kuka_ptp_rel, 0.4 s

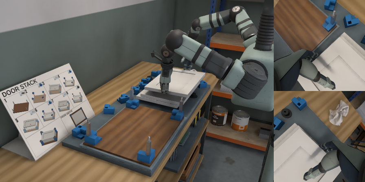R joints 142 47 16 88 52 -41 39, 483 -383 170, 9 73 -68, -7 -68 -73, 81, tips 12 -10 103, 18 89 104, 3 92 105, -10 91 102. L joints 112 3 73 85 65 -23 93, 483 -78 165, 9 -72 -69, 8 -68 73, 81, tips 13 10 103, 18 -89 104, 4 -92 105, -10 -91 102. Torso joints 705. Base. Camera 29 1211 716, 40 -82 -41, -89 -45 3

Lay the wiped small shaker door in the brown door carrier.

R: PTP_REL {A1 5.97, A2 -3.89, A3 3.02, A4 2.23, A5 4.46, A6 -4.40, A7 4.25}
R: GRIP(72.9)
R: SET_middle({middle_x 0.8, middle_y -2.7, middle_z 0.5})
R: SET_ring({ring_x 0.0, ring_y -1.3, ring_z 0.3})
L: PTP_REL {A1 5.73, A2 5.75, A3 3.40, A4 1.89, A5 5.69, A6 -5.62, A7 -3.39}
L: GRIP(72.8)
L: SET_index({index_x 0.0, index_y 1.0, index_z -0.2})
L: SET_middle({middle_x -0.8, middle_y 1.4, middle_z -0.6})
